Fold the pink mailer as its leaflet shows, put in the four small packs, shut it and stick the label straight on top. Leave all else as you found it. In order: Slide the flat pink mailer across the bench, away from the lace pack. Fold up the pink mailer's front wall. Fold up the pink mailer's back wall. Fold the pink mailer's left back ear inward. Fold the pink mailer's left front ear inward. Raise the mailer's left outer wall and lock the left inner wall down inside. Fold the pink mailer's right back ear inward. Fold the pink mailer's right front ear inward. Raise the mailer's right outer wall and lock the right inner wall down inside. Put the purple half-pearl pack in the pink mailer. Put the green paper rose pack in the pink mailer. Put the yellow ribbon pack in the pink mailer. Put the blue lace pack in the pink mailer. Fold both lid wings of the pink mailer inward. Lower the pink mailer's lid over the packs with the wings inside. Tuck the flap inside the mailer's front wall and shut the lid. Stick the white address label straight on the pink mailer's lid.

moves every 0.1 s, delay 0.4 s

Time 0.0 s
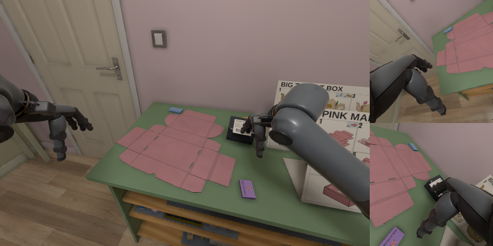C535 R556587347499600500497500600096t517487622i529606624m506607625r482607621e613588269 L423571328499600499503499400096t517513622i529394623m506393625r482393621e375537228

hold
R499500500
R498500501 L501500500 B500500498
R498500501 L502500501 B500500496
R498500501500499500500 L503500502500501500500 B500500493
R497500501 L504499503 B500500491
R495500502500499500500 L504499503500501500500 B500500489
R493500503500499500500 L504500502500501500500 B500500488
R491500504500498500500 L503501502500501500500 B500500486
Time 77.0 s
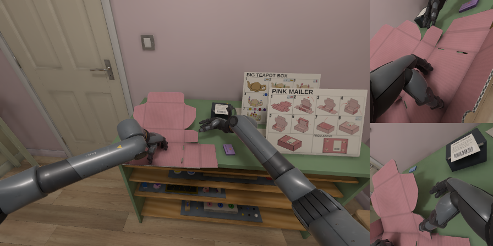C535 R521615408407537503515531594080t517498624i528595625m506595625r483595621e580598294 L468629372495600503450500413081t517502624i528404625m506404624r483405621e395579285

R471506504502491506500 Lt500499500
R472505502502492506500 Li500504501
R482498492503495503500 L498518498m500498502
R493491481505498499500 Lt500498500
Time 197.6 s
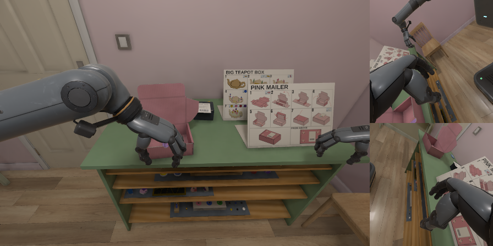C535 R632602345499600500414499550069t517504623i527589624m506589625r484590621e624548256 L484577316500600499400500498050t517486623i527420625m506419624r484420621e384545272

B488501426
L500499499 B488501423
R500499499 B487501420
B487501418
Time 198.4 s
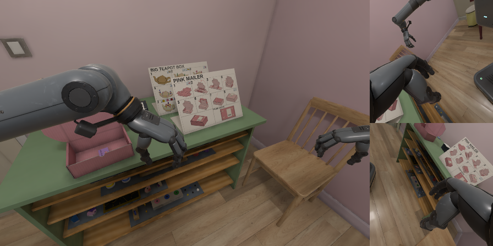C535 R632602344499600500414499550069t517504623i527589624m506589625r484590621e624548258 L485577316500600499400500498050t517486623i527420625m506419624r484420621e383545271

B487501421
B488501424
B489501428
B489501433
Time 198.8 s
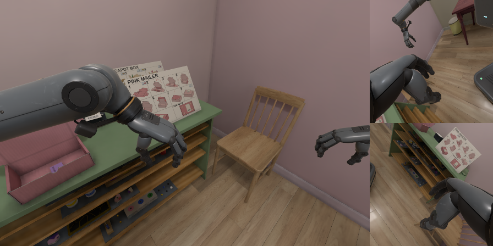C535 R632602345499600500414499550069t517504623i527589624m506589625r484590621e624548258 L485577316500600499400500498050t517486623i527420625m506419624r484420621e383545271

B490501438
R499499500 B491501443
B492501450
R499500501 B493501457
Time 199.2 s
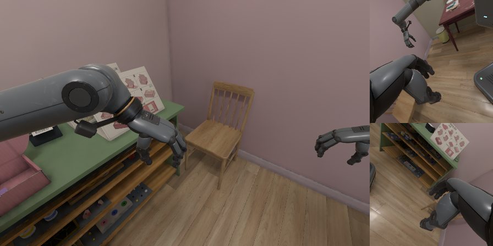C535 R632602345499600500414499550069t517504623i527589624m506589625r484590621e624548257 L485577316500600499400500498050t517486623i527420625m506419624r484420621e383545272

B494501463
L498500500 B495501470
R499500500 B496501477
R498500501 B498501485
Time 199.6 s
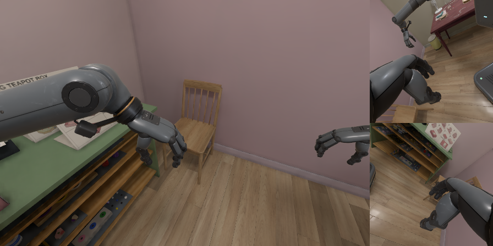C535 R632602345499600500414499550069t517504623i527589624m506589625r484590621e624548256 L485577316500600499400500498050t517486623i527420625m506419624r484420621e383545273

B499501492
B502501501
B508501509
L499500501 B515501519
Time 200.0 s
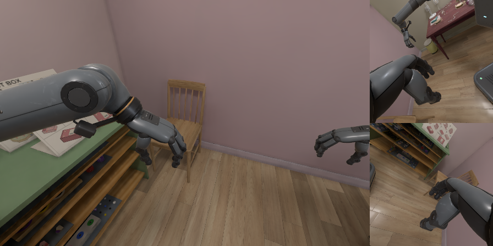C535 R631602345499600500414499550069t517504623i527589624m506589625r484590621e625548254 L484577316500600499400500498050t517486623i527420625m506419624r484420621e384545274

B523501527
R498501503 B530501534
R498500503 L498501502 B537502541
R499500502 B543502548
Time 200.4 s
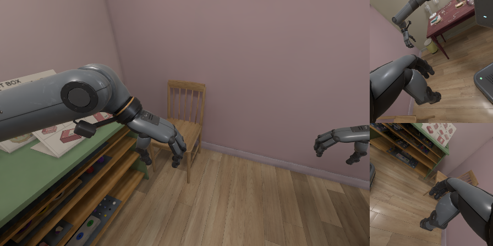C535 R631602345499600501414499550069t517504623i527589624m506589625r484590621e625548252 L484576316500600500400500498050t517486623i527420625m506419624r484420621e385545275

B548503556
B552503562
R498500502 B556504568
B561504572
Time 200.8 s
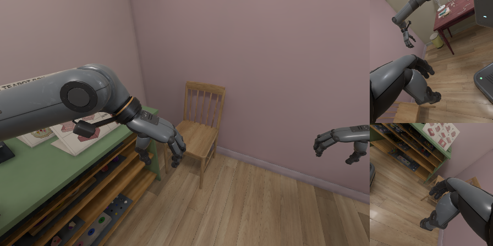C535 R631602345499600501414499550069t517504623i527589624m506589625r484590621e626548249 L484576316500600500400500498050t517486623i527420625m506419624r484420621e385545274

B562504575
B564505577
B565505580
R498499500 L498500500 B564505578
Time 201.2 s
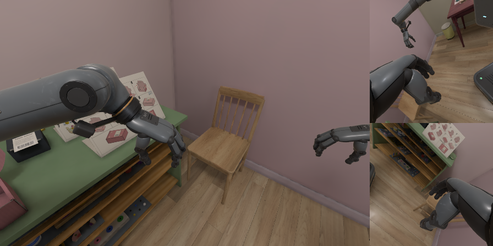C535 R631602346499600501414499550069t517504623i527589624m506589625r484590621e626548247 L484576316500600500400500498050t517486623i527420625m506419624r484420621e386545274

B563505576
B561505574
B558505570
B554504564
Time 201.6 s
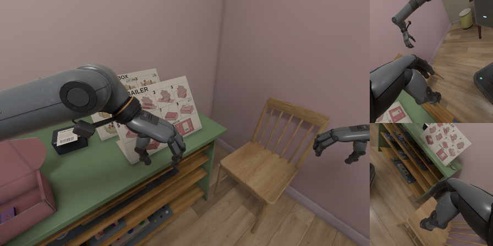C535 R631602346499600500414499550069t517504623i527589624m506589625r484590621e626548246 L484577316500600499400500498050t517486623i527420625m506419624r484420621e386545273

B550503558
B545503550
R501499498 B539502544
B532502536
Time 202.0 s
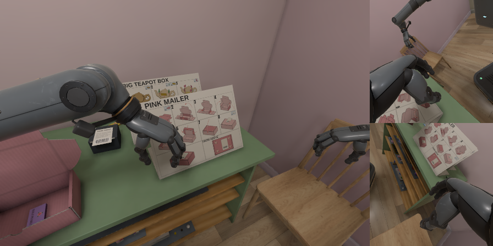C535 R631602345499600500414499550069t517504623i527589624m506589625r484590621e626548247 L484577316500600499400500498050t517486623i527420625m506419624r484420621e386545273

B525501527
L501499498 B518501517
R502499496 B511501508
L502499498
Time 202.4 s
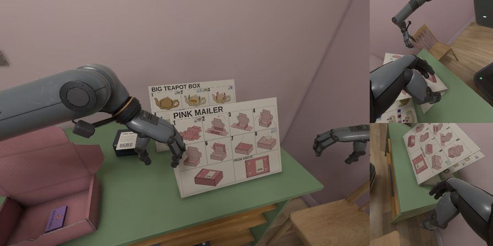C535 R631602345499600500414499550069t517504623i527589624m506589625r484590621e626548249 L484577315500600499400500498050t517486623i527420625m506419624r484420621e385545273

R501499498
hold
hold
hold
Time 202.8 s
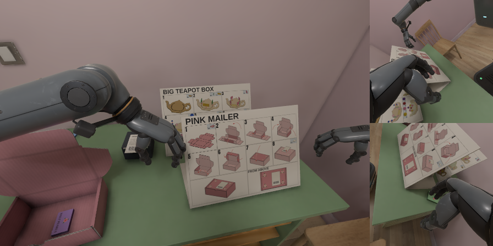C535 R631602345499600500414499550069t517504623i527589624m506589625r484590621e625548253 L484577315500600499400500498050t517486623i527420625m506419624r484420621e385545273

hold
hold
hold
hold
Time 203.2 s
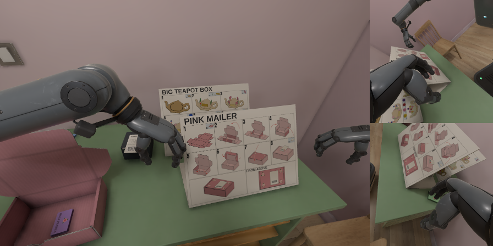C535 R631602345499600500414499550069t517504623i527589624m506589625r484590621e625548253 L484577316500600499400500498050t517486623i527420625m506419624r484420621e385545274

hold
R493506515500496500500 B500500500
R485511530500492500500
R482514537500491500500
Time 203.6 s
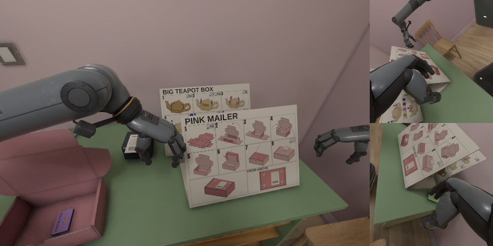C535 R631602345499600500414499550069t517504623i527589624m506589625r484590621e625548254 L484577316500600499400500498050t517486623i527420625m506419624r484420621e384545274

R481514537500491500500
R478515532500491500500
R476516527501492499500
R473518522501493499500
